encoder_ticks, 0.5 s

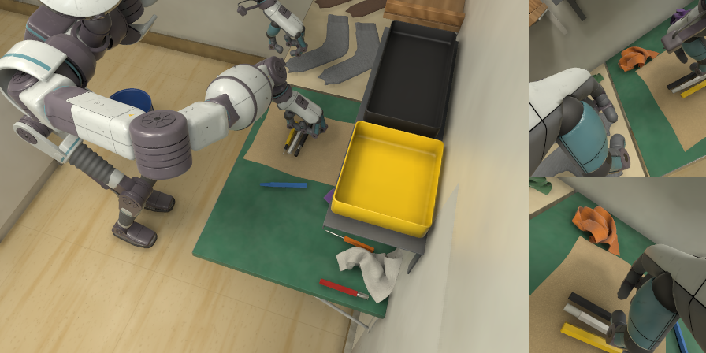R joints 143 20 -112 108 62 -72 100, 749 79 845, 0 0 -100, 100 -7 0, 9, tips 24 37 133, 26 79 136, 9 54 93. L joints 134 76 -86 134 68 -77 60, 621 291 956, 1 0 -100, -100 1 -1, 11, tips 24 -36 133, 26 -80 135, 9 -54 93. Torso joints 285. Base. Camera 931 -805 1918, -19 53 -83, 95 32 -1
3672,2275,769,3272,2750,1230,3186,9,24,37,133,26,79,136,9,54,93,3575,2915,1069,3571,2823,1171,2725,11,24,-36,133,26,-80,135,9,-54,93,285,0,0,2048

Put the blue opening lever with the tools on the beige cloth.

3687,2337,763,3301,2746,1325,3041,10,24,37,134,26,79,136,9,54,92,3577,2915,1070,3571,2825,1169,2725,11,24,-37,133,26,-80,135,9,-54,93,284,0,0,2048
